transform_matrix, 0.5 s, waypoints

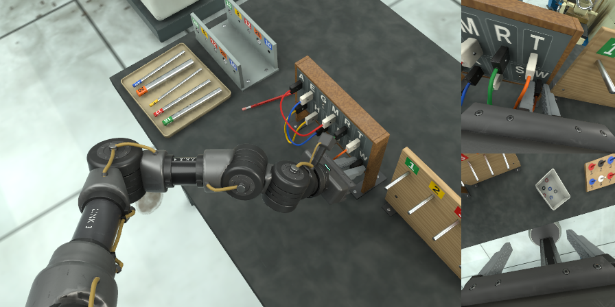R 457 11 392, 0 0 -100, 0 -100 0, 110. L 638 410 126, 84 5 -55, 7 -100 0, 16. Base. Camera 271 56 1037, 15 49 -86, 87 -48 -12
right matrix: 1.000 0.000 -0.001 0.457 0.000 -1.000 0.000 0.011 -0.001 0.000 -1.000 0.392; gripper: 0.110
left matrix: 0.545 0.065 0.836 0.638 0.040 -0.998 0.052 0.410 0.837 0.005 -0.547 0.126; gripper: 0.016
base: 0.000 0.000 0.000

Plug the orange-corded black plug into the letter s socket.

right matrix: 1.000 0.000 0.000 0.457 0.000 -1.000 0.000 0.011 0.000 0.000 -1.000 0.392
left matrix: 0.553 0.065 0.831 0.638 0.043 -0.998 0.050 0.410 0.832 0.007 -0.555 0.127; gripper: 0.000
